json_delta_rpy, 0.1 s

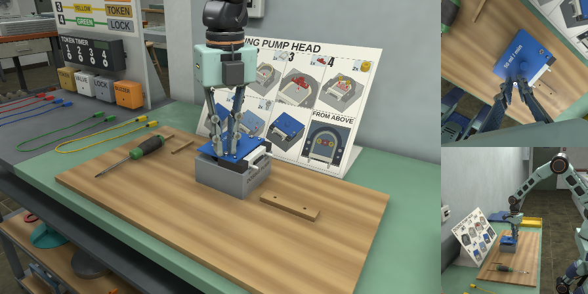R 520 -67 919, 1 0 -100, 80 -60 1, 15. Base. Camera 65 -375 1191, 73 51 -45, 57 -82 0

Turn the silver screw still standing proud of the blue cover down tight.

{"arm": {"position": {"x": -1.6, "y": 0.5, "z": 0.2}, "rotation": {"roll": 0.0, "pitch": 0.0, "yaw": 12.7}, "grip": 0.17}}
